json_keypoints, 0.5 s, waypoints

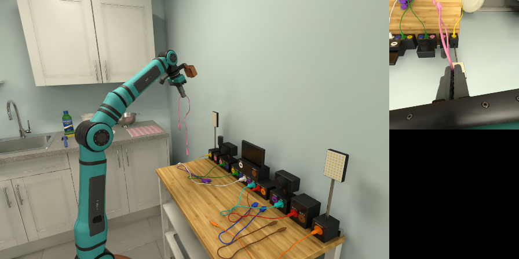R 688 126 1335, 42 1 -91, -1 100 0, 3. Camera -49 -910 1482, 60 76 -27, 78 -62 -3
{"arm": {"points": [637.5, 124.6, 1443.5, 688.5, 113.9, 1334.7, 688.3, 137.3, 1334.8]}}

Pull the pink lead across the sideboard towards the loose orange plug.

{"arm": {"points": [637.9, 124.5, 1443.6, 688.8, 113.1, 1334.8, 688.6, 137.9, 1334.9]}}
